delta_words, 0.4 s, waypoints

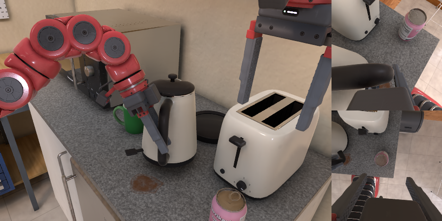R 154 167 304, 0 100 0, 65 0 -76, 80. L 6 347 445, 47 86 -20, -18 -13 -98, 24. Camera 490, 1 50 86, 100 -3 0

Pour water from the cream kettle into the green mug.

R left 1 up 1 tipaway 0 L left 6 down 28 near 8 tipaway 6 cw 1 tipright 1 close 24
